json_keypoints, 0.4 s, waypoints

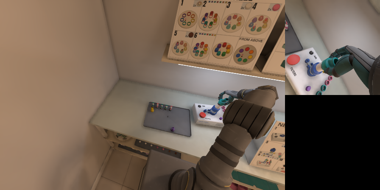R 561 -190 204, 0 0 -100, 91 42 1, 29, tips 13 18 104, 21 60 105, 6 60 105. Base. Head 17 49. Camera 15 181 735, 63 19 -75, 29 -96 0
{"arm": {"points": [560.5, -189.9, 324.2, 538.7, -199.9, 204.1, 583.6, -179.4, 204.4], "thumb": [12.9, 17.8, 104.3], "index": [20.8, 59.7, 105.1], "middle": [6.1, 59.8, 105.1]}, "base": [0.0, 0.0, 0.000], "head": [0.299, 0.849]}

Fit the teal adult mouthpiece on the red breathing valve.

{"arm": {"points": [560.6, -186.6, 318.7, 545.5, -193.5, 198.7, 576.9, -179.2, 198.8], "thumb": [16.9, 54.1, 89.2], "index": [17.8, 41.0, 99.1], "middle": [4.9, 40.8, 97.3]}, "base": [0.0, 0.5, 0.000]}
